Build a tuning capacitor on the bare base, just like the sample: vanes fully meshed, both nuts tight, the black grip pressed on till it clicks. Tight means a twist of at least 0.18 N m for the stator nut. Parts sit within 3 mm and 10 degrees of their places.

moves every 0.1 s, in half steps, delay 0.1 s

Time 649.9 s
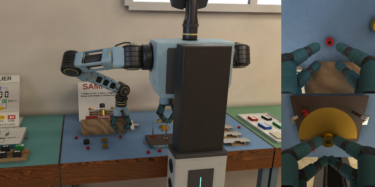C516 R536644622501600491598501520014t519485630i519516630m481505627r481495627e602580664 L478664641499600509402500480025t519520631i519480631m481479631r481520631e428570594

R506506503 L497512504
R505512505 L497520504
R506518503 L497524504
R504526501 L498526502
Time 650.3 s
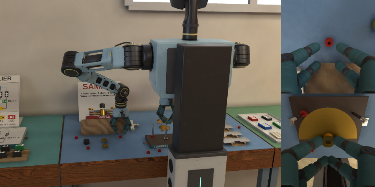C516 R537645623501600491598500520014t519485630i519516630m481505627r481495627e603580664 L477666642499600509402500480025t519520631i519480631m481479631r481520631e429571595

R502530498 L500526500
R502532498 L502522498
R502530498500502500500 L502516498
R502524498
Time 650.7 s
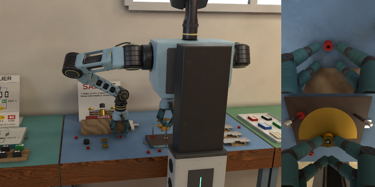C516 R537650623501600491598500520014t519485630i519516630m481505627r481495627e603582663 L477670642499600509402500480025t519520631i519480631m481479631r481520631e429572596

R502518498
R502510498
hold
L502500498
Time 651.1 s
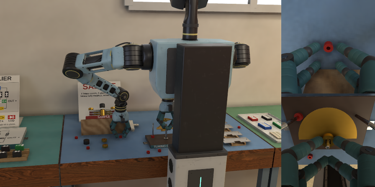C516 R537653623502600491598500519014t519485630i519516630m481505627r481495627e603584663 L477671642499600509402500480025t519520631i519480631m481479631r481520631e430573597

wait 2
R502510498t500517493i500472485m500484491r500516491 Lt500491500i500510500m500510500r500490500
R502520498t500514495i500476488m500488494r500512494 Lt500498500i500504499m500505499r500496499
R502536498t500512496i500479490m500491496r500509496 Lt500494498i500509497m500510497r500491497
R502544498t500511497i500481492m500493497r500507497 L502502500t500491497i500513495m500513495r500487495
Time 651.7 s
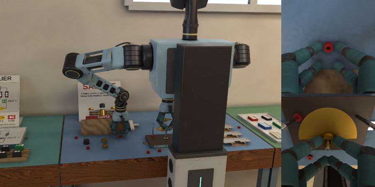C516 R537654623501600491598500519015t519484630i519516630m481505627r481495627e603585662 L477671642499600509402500480015t519516631i519484631m481484631r481516631e430573597

R502548498t500510497i500483493m500494498r500506498
R502546498i500484494m500495498r500505498 Lt500493498i500510497
R502536500t500510497i500485494m500496498r500504498 Lm500504499r500496499
R502524500t500509497 L502500498i500510496
